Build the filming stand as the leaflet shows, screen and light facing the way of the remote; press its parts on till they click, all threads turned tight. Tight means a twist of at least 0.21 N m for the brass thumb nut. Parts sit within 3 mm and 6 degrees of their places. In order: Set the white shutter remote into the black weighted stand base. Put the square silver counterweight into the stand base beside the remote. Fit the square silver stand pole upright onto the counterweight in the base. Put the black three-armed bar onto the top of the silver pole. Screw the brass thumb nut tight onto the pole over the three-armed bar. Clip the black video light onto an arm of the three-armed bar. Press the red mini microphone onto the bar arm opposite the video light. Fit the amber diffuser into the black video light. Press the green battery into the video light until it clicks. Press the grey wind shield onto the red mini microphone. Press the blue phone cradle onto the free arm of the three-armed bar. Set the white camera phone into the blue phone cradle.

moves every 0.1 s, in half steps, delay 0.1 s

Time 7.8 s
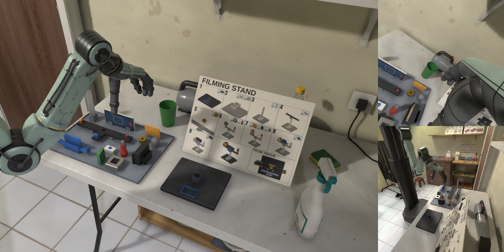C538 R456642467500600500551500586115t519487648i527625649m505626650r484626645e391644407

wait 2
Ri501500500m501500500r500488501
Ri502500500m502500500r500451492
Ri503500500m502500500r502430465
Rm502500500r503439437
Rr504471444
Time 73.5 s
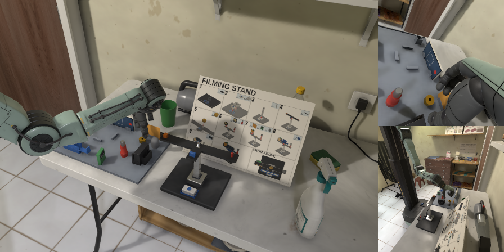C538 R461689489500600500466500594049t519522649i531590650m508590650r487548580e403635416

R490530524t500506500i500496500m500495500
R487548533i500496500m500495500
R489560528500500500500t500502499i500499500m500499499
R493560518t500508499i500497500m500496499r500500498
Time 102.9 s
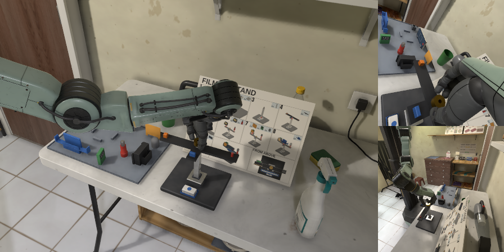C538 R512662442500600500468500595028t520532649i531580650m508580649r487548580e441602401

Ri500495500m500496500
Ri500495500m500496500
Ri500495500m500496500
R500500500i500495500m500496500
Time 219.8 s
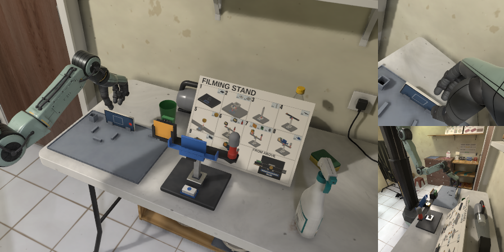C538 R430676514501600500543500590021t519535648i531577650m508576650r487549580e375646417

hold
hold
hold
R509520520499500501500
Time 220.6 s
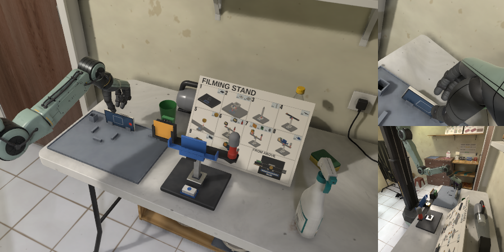C538 R432689521500600499543501590021t519535648i531577650m508576650r487549580e377644421

R501540501
R499522499
hold
hold
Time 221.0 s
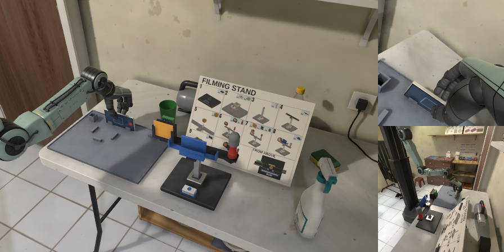C538 R432694521500600500543500590021t519535648i531577650m508576650r487549580e377645420

hold
Rt500501500i500497499m500499500
Rt500504500i500494499m500495500
Ri500495500
Rt500504500i500496500m501495500
Rt500503500i500496500m501495500
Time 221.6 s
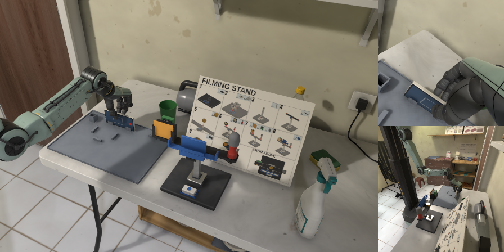C538 R432694521500600500543500590013t519539648i531572650m508571650r487549580e377645420

Rt500503500i500495500m500495500
Rt500503500i500496500m500495500
Rt500504500i500495500m500495500
Rt500499500i500495500m500500499
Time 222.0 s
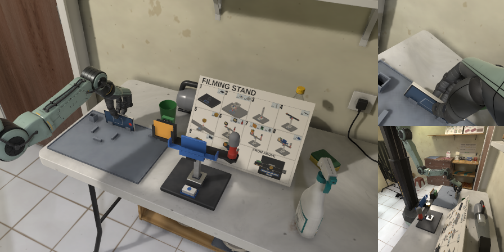C538 R432694521500600500543500590006t519541649i531567650m508567650r487549580e377645420

Rt501505498i499498499m499497498
Rt502515495i498495497m499494496r500500497
Rt503525491i498492495m499490495r500500496
Rt503525491i498489496m499489495
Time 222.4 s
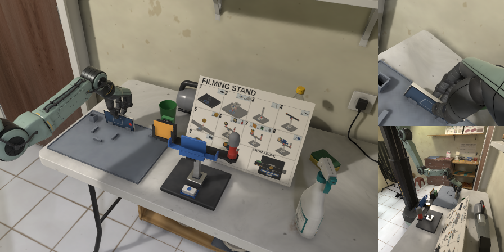C538 R432694521500600500543500590004t520542648i530566650m508565649r487549578e377645420

R500492500i498489496m499488495r500500497
R500482500r500500497
R501464501t502523491m499488494r500500497
R500444500r500500497
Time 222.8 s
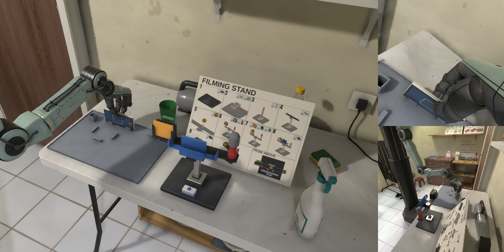C538 R432692521500600500543500590003t520543648i531565650m508565650r487549574e377645420

R500418500r500501497
R501400499
R504392499r500501497
R506394494499500501500
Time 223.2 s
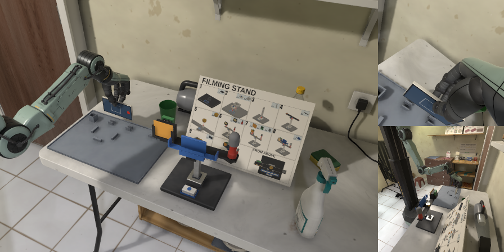C538 R432673521500600500543499590003t520543648i531565650m508565650r487550571e379643424

R514396483r500501497
R527404467
R542418452
R555434436499498501500
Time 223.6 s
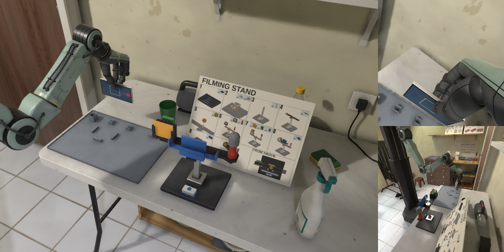C538 R437651516500600501543499590003t520543648i531565650m508565650r487551568e386639427

R562452426
R566464422
R568468421
R568468421
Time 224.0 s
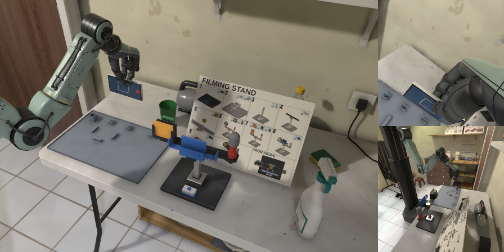C538 R450641499500600500542500591003t520543648i531565650m508565650r487551567e395637422

R566470422499498501500
R566472422
R568470421
R566470419
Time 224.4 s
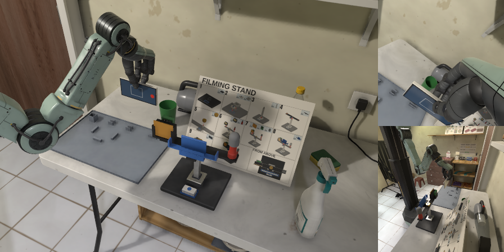C538 R465635482499600500542500591003t520543648i531565650m508565650r487551567e405634416

R565470421499498499500
R566470422
R566470422
R566470422500500500500
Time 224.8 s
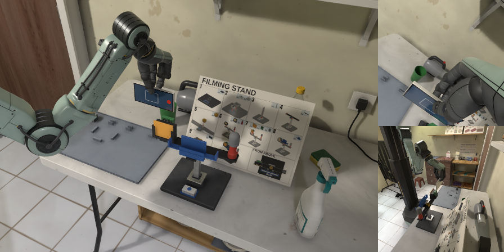C538 R480628464500600500540500591003t520543648i531565650m508565650r487551567e416629409

R565472421
R565470421
R565472421499498499500t501522491r500501500
R565480423
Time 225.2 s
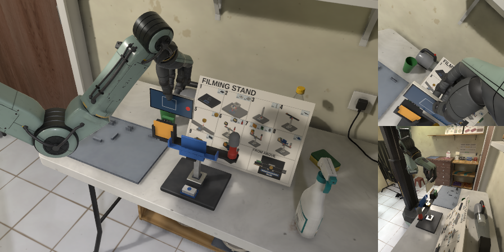C538 R495622446500600501540500592003t520543648i531565650m508565650r487551567e427621401

R559510432
R548540443
R525556466
R508554489
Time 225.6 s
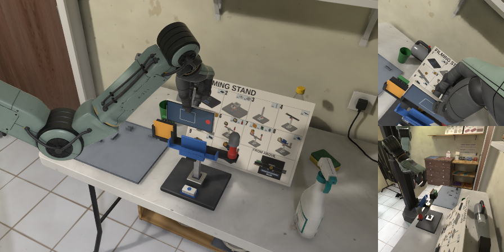C538 R507627432499600500539500592003t519543648i531565650m507565650r487552567e430620394

R500534500
hold
hold
hold
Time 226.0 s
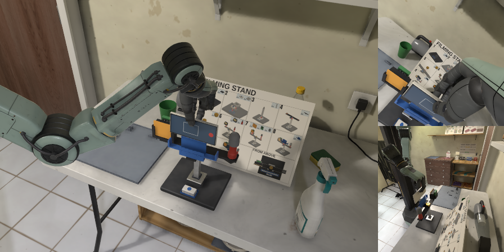C538 R507633431500600500539500592003t519543648i531565650m507565650r487552567e428621393

R497510500503498492500
R493520501504496484500
R492524503500498486500
R494524503497500489500
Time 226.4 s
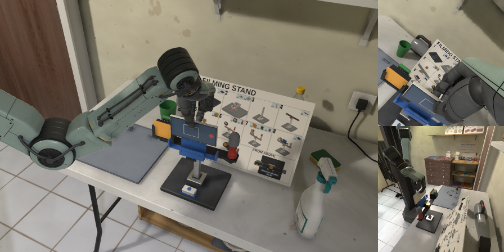C538 R507636431507600502538496593002t519543648i531565650m507565650r487552567e423626393

R497524503t501522492m499487493
R497518503
R494512503
R494506503
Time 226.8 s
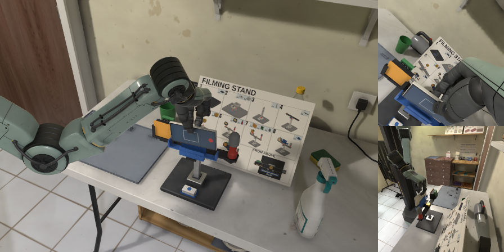C538 R506641432511599500538496592003t519543648i531565650m507565649r487552567e420629393

R497502503501500504500
R503504500503500506500
R507508496503500508500
R507510496504500510500
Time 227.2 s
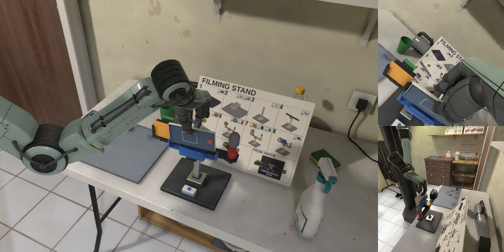C538 R506642432508600502538496592003t519543648i531565650m507565649r487552567e421628393

R506512497504500507500
R503514497
R501512499
R500508500
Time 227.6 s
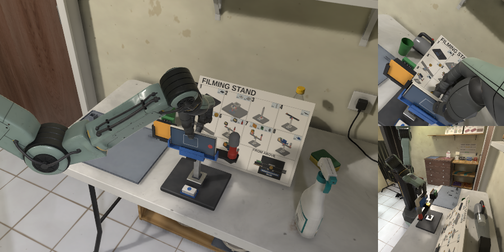C538 R507645432503600504538495592003t519543648i531565650m507565649r487552567e422627392

R500504500
hold
hold
hold
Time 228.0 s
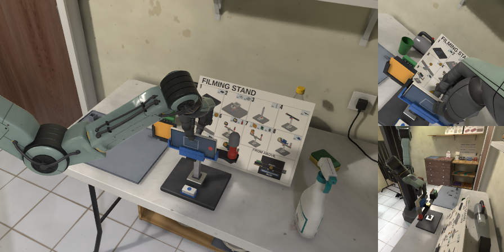C538 R507646432503600504538495592003t519543648i531565650m507565649r487552567e421628392

R500502500t500511497i499494498m500493497
Rt500501500i500499500m500499500
Rt500499500i500501500m500501500
hold
R500500500t500500499i500501499m500501499
R500496500t500500499i500501500m500501500
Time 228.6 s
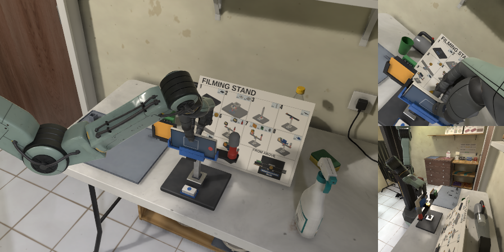C538 R507647432503600504538495592006t519541648i531567650m507566650r487552567e421628392

R500490500t500496500i500506500m500506500r500500501
R499480499t500491500i500511500m500511500r500498505
R497458497t501488501i500513500m501513500r500497508
R496436493t501488500i500513500m501513500r500497508
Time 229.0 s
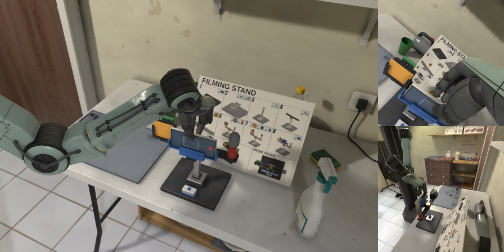C538 R507643431503600504538495592020t519535648i531574649m507574649r487550570e423626392

R487430473497500503500i500509500m501509500r500499506
R479434453494500506500t500497500r500500504
R480448452494500506500r500500503
R483464460497500506500
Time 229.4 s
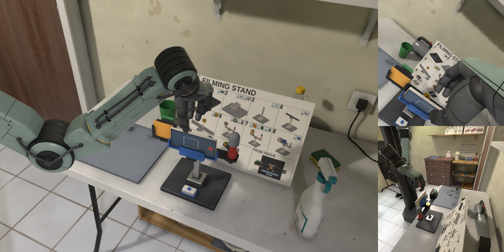C538 R504628424502600501538498592040t519526648i531585650m508585649r487549578e427622389

R490482479
hold
R499500501499500501500
hold
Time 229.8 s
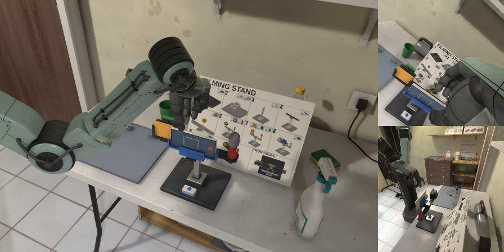C538 R502625420500600501538499592040t520526648i531586650m508586650r487548579e428622388

R499500499
hold
hold
hold
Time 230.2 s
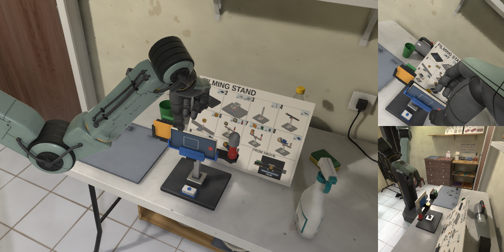C538 R502625420500600500538500592040t520526648i531586650m508586650r487548579e428622388

hold
hold
hold
hold
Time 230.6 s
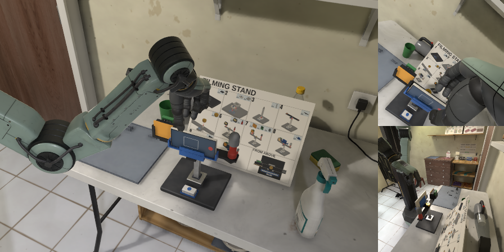C538 R502625420500600500538500592040t520526648i531586650m508586650r487548579e428622388

hold
hold
hold
hold
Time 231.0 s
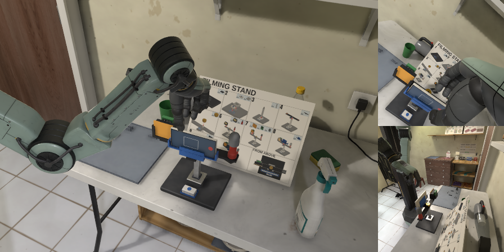C538 R502625420500600500538500592040t520526648i531586650m508586650r487548579e428622388

done
